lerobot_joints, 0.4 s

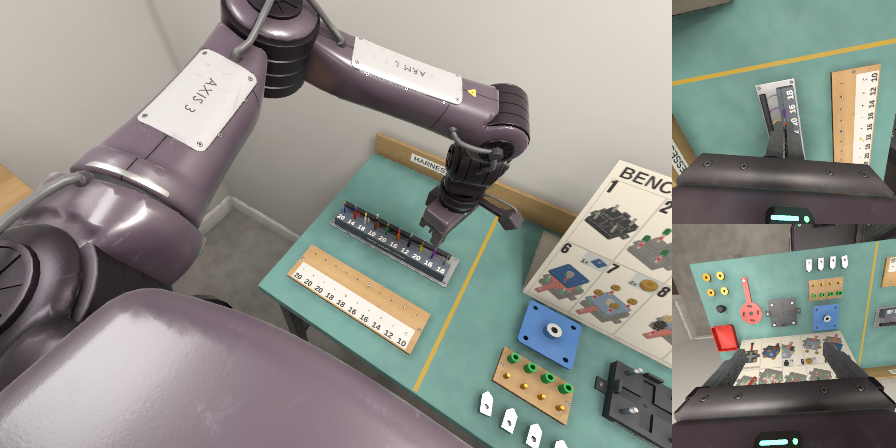R joints -25 140 23 98 -70 42 127, 482 -354 321, 0 0 -100, 0 100 0, 110. L joints 100 18 -114 86 -70 11 -127, 515 72 107, 0 0 -100, -97 24 0, 3. Torso joints 821. Base. Head 35 54. Camera 117 39 641, 47 33 -81, 57 -82 0
{"right_j1.pos": -24.6, "right_j2.pos": 139.9, "right_j3.pos": 23.3, "right_j4.pos": 98.3, "right_j5.pos": -70.3, "right_j6.pos": 41.7, "right_j7.pos": 127.3, "right_grip.pos": 100, "left_j1.pos": 100.0, "left_j2.pos": 18.1, "left_j3.pos": -113.9, "left_j4.pos": 85.5, "left_j5.pos": -69.8, "left_j6.pos": 10.9, "left_j7.pos": -126.7, "left_grip.pos": 3, "t1.pos": 820.7, "forward.pos": 0.0, "left.pos": 0.0, "turn_left.pos": 0.0, "pan.pos": 34.9, "tilt.pos": 54.4}

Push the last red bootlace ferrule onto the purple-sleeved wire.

{"right_j1.pos": -24.7, "right_j2.pos": 139.9, "right_j3.pos": 23.2, "right_j4.pos": 98.2, "right_j5.pos": -70.3, "right_j6.pos": 41.7, "right_j7.pos": 127.2, "right_grip.pos": 100, "left_j1.pos": 99.2, "left_j2.pos": 17.8, "left_j3.pos": -114.3, "left_j4.pos": 85.1, "left_j5.pos": -69.1, "left_j6.pos": 10.4, "left_j7.pos": -126.7, "left_grip.pos": 0, "t1.pos": 820.7, "forward.pos": 0.1, "left.pos": 0.0, "turn_left.pos": 0.0, "pan.pos": 34.8, "tilt.pos": 54.4}
